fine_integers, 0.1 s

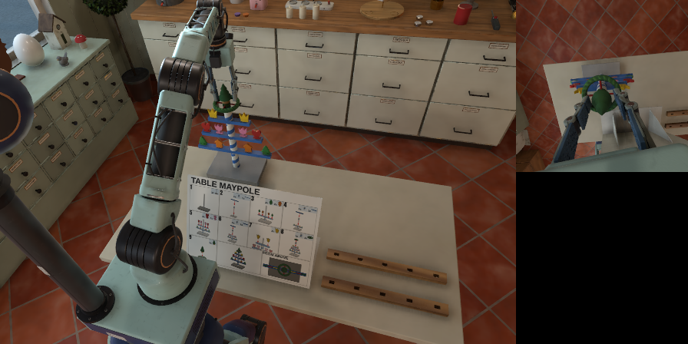R 646 60 369, 0 -1 -100, 17 -99 1, 52. Base. Camera -293 -397 1065, 64 25 -72, 29 -95 -8
64642,6016,36948,31246,2710,-5,5210,0,0,0

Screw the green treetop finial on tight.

64568,6085,36948,29652,10041,-86,5211,1,6,1
